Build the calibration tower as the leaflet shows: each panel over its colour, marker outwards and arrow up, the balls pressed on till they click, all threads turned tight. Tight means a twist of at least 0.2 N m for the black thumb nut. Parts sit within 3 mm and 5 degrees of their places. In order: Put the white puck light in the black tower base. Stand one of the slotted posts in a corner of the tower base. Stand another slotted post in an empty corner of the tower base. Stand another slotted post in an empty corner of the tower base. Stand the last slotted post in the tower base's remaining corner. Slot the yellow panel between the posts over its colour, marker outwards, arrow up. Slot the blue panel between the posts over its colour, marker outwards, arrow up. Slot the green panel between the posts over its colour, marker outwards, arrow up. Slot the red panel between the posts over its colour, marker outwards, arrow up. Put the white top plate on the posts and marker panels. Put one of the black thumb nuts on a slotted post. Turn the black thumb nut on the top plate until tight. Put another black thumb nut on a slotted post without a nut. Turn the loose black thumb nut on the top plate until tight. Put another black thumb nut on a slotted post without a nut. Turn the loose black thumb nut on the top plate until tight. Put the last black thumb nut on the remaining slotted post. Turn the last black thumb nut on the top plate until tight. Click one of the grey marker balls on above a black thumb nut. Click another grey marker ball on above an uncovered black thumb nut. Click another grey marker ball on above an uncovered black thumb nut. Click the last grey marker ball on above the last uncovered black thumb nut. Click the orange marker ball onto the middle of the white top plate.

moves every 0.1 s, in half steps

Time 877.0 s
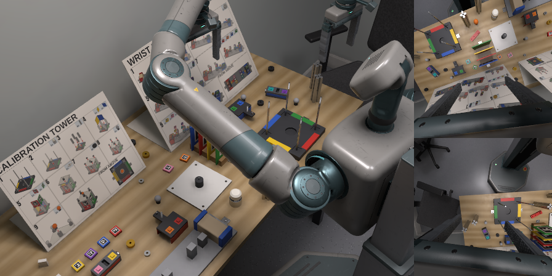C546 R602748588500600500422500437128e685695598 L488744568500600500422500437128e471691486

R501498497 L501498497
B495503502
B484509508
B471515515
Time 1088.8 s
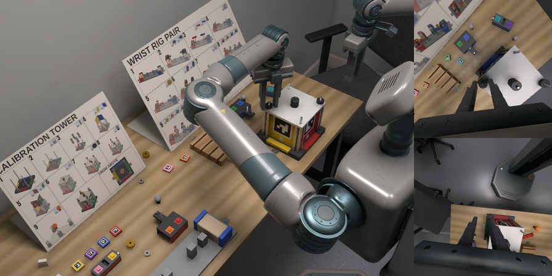C546 R612758566500600500434500425035e693706582 L545782560500600500597500524034e492717493

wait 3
L500474496
L497448495
L486418485500498500500e498456485
L471408471500496500500e485448470
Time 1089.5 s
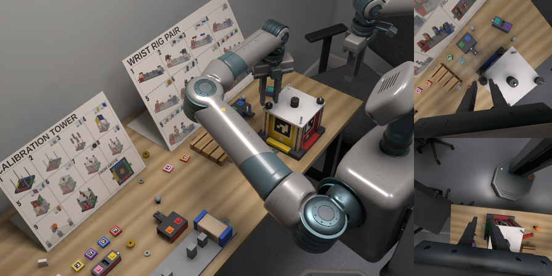C546 R612758566500600500434500425035e693706582 L545777560500600500597500524034e493713492

L445422446500490500500e462452451
L424444426500486500500
L410464414500484500500
L404474408500484500500
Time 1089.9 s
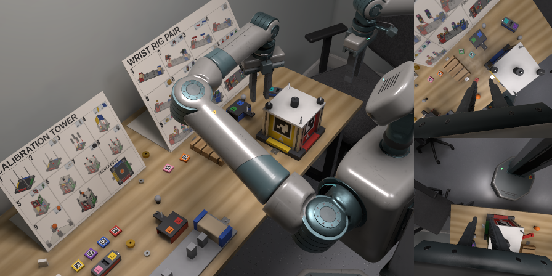C546 R612758566500600500434499425035e693706582 L534764550500600501595500531034e483706481

L404476408500484500500e425492405
L404478408498484501500e431492402
L406478407498482501500e437494400
L407478409497482499500e441500400
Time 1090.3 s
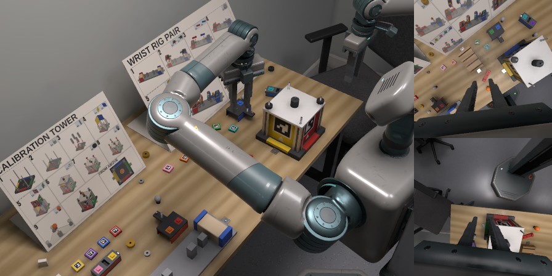C546 R612758566499600500434499425035e693706582 L518761535500600501592500540034e471705464

L413480414497484499500e449502405
L424482426499486498500e460502417
L449488449
hold
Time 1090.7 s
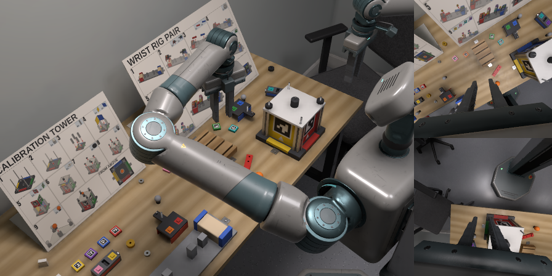C546 R611758566500600500434500425035e693707582 L504758522501600501588499548034e463705449

hold
hold
hold
hold
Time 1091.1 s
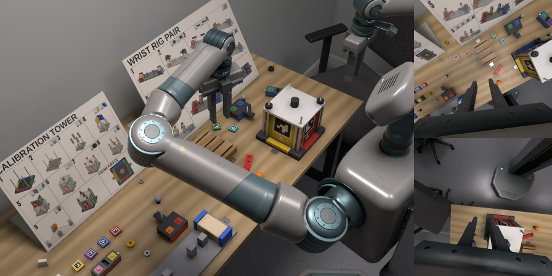C546 R612758566500600500434499425035e693707582 L503758521501600500588499548034e462705448

B500496502
B501485508
B503470517
B504457525
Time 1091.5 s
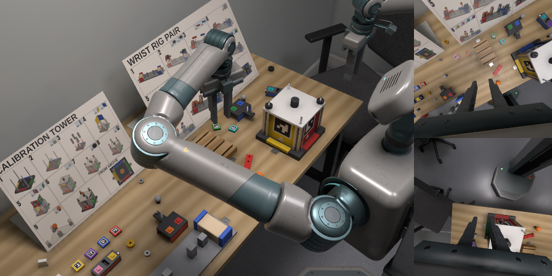C546 R612757569500600500436500423035e694707589 L505758522501600501586499550034e467705449

L508498507499500503500 B505448529
B505445530
B505449529
B504457525
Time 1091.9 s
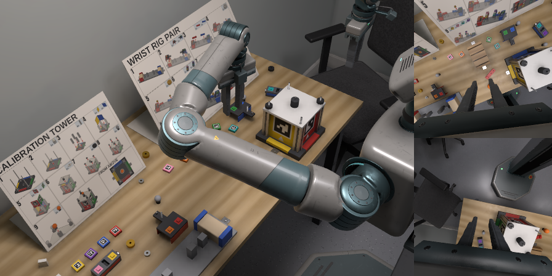C546 R616758586499600500442499418035e695707613 L513758530500600500582500557034e482705453

R496496491502498499500 B503470518
B501485509
hold
hold
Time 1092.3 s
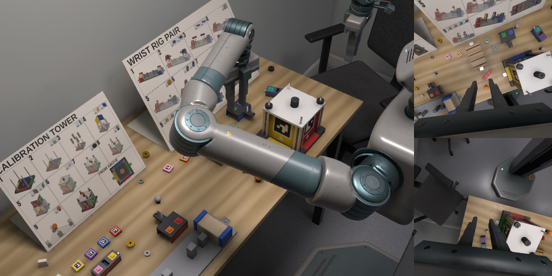C546 R617758594500600500447500415035e694706622 L516758533500600500580500561034e487705454

hold
hold
hold
hold
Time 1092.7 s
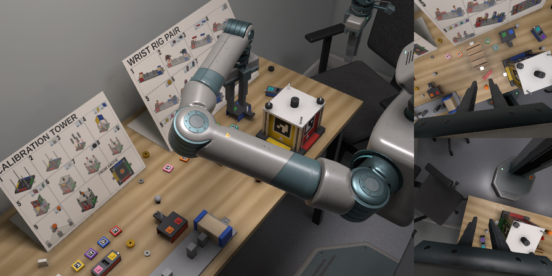C546 R617758593500600500447500415035e695707622 L516758533500600500580500560034e487705455

R499496496
hold
hold
hold
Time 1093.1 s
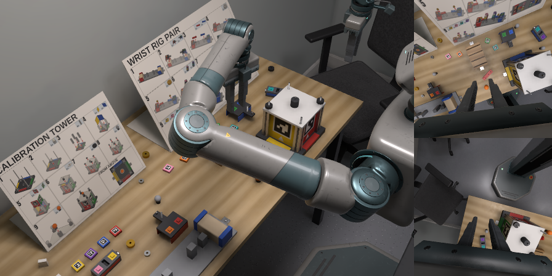C546 R616758593500600500447500415035e695706622 L516758533500600500580500561034e487705455

R485510517500490500500
R467522535500480500500
R446536558500468500500
R430546573500458500503
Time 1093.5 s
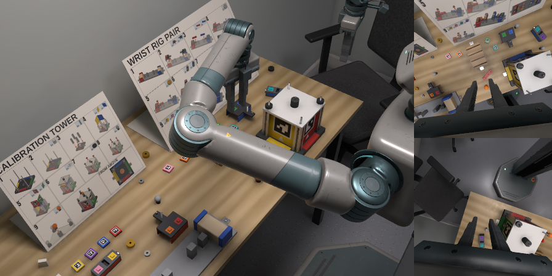C546 R612761598500600500455500411035e692708623 L516758533500600500580500561034e487705455

R422552585501452502500e443514519
R419556588503450501503e438512518
R420556590503450501500e434514518
R418556591503448501500e429516518
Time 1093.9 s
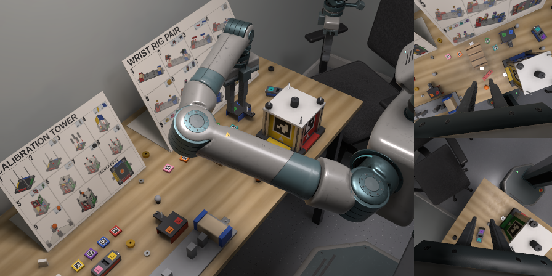C546 R599770613501600499482499402039e682710626 L516758533500600500580500560034e487705455

R416556592503448501500e425518517
R416556592503448501500e424520515
R415558590503450503500e419522513
R417558589503450503500e416524510
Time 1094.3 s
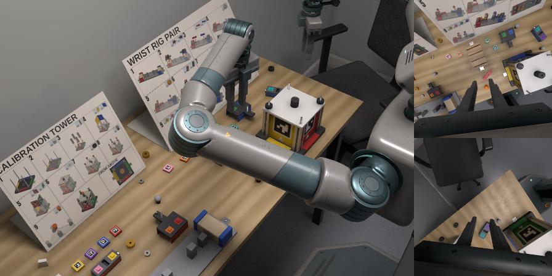C546 R586779627501600499508499400039e669713629 L516758533499600500580500560034e487705455

R417558589503450503500e411526508
R418558591503448503500e405530506
R418560591503448503500e402534503
R421562588503450501500e398538498
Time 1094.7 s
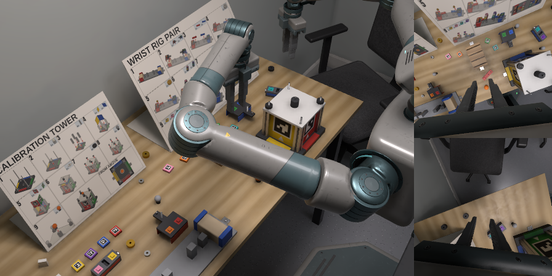C546 R573789643501600499537499407039e655718630 L516758533499600500580500561034e487705454

R428562578503454501500
R440560565503460501500
R461554542503472503500
R480548519
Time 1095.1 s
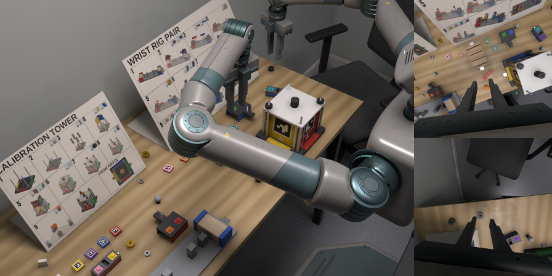C546 R560801656501600499561498421039e640725629 L516758533500600500580500560034e487705454

R493536505
R497524499
R499514498
hold
